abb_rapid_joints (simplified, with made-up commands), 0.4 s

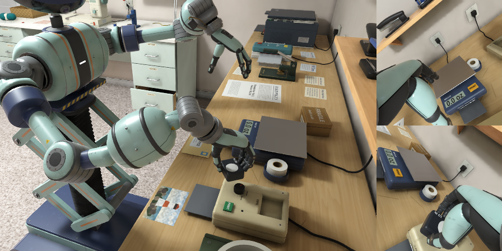R joints 66 28 -36 73 62 -77 -13, 706 -194 120, 8 6 -99, 78 62 10, 42, tips 17 16 124, 20 73 125, 4 73 125, -12 72 122. L joints 98 27 -68 90 -117 97 -123, 618 96 261, 0 0 -100, -100 0 0, 96, tips 15 12 123, 21 -106 124, 4 -106 125, -13 -107 122. Torso joints 243. Camera 799 -791 602, -29 80 -52, 94 34 0
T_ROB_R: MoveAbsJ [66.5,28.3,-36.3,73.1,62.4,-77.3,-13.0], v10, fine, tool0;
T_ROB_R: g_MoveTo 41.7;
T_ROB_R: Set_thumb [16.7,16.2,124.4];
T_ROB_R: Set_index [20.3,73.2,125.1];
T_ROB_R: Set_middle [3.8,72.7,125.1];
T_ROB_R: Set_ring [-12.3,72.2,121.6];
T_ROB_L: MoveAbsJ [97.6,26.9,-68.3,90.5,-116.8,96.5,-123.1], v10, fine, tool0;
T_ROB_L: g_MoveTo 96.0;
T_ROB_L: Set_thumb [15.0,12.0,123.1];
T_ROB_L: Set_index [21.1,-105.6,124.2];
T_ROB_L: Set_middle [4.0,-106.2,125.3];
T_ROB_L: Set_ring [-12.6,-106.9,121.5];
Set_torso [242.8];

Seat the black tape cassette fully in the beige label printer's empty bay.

T_ROB_R: MoveAbsJ [72.5,22.3,-38.8,57.2,50.4,-70.5,-3.4], v200, fine, tool0;
T_ROB_R: g_MoveTo 26.9;
T_ROB_R: Set_thumb [16.7,56.2,111.4];
T_ROB_R: Set_index [20.0,51.0,119.1];
T_ROB_R: Set_middle [3.9,61.0,122.2];
T_ROB_R: Set_ring [-12.4,68.2,120.8];
